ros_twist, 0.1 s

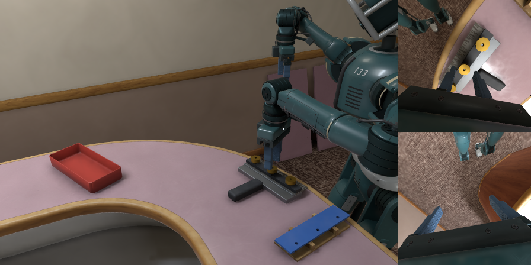R 304 -178 177, 0 0 -100, 0 100 0, 110. L 398 243 68, 0 0 -100, 56 83 0, 40. Base. Camera 541 1084 590, 6 -89 -45, -100 -5 -5

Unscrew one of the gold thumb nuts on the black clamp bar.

right_twist: {linear: {x: 0.000, y: 0.000, z: 0.000}, angular: {x: 0.00, y: 0.00, z: 0.00}}
right_gripper: {position: 0.110}
left_twist: {linear: {x: -0.004, y: -0.003, z: -0.044}, angular: {x: 0.01, y: 0.01, z: -0.31}}
left_gripper: {position: 0.040}
cmd_vel: {linear: {x: 0.000, y: 0.000}, angular: {z: 0.00}}
